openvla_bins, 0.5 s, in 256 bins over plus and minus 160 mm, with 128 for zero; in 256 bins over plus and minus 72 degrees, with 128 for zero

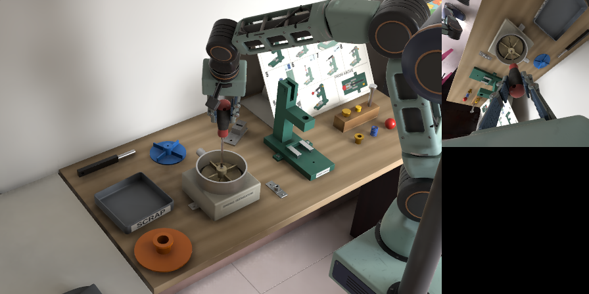R 6 -78 1543, -1 48 87, -100 -4 1, 32. Base. Camera 1949, 3 -78 -63

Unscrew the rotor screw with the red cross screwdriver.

131 128 128 131 60 73 2 128 128 128
